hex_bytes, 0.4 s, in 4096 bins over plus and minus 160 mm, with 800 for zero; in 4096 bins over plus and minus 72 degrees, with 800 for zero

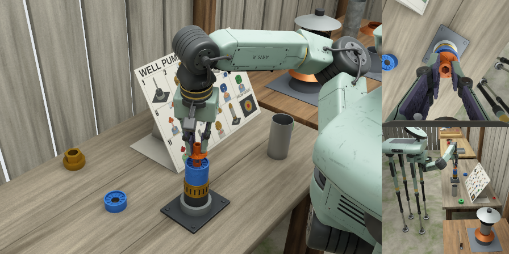R 23 545 745, 4 98 17, 98 0 -21, 16. Base. Camera 740, 1 56 83, 100 -2 0

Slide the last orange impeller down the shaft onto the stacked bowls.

7C6802938800800800ECB800800800
